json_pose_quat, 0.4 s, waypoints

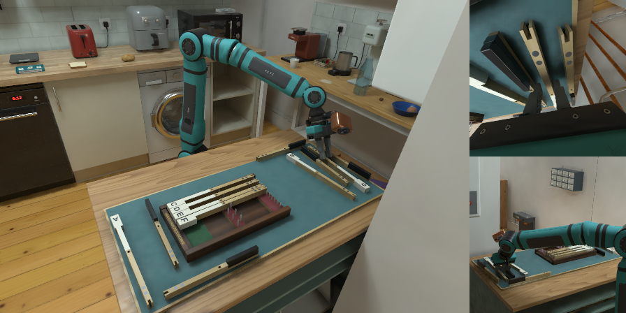R 615 388 927, 53 7 -85, -12 99 0, 24. Camera 1342 -302 1520, -77 33 -55, 36 93 4
{"arm": {"position": [0.615, 0.388, 0.927], "rotation": [0.275, -0.060, 0.959, 0.017], "gripper": 0.024}}

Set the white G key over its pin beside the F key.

{"arm": {"position": [0.615, 0.388, 0.922]}}
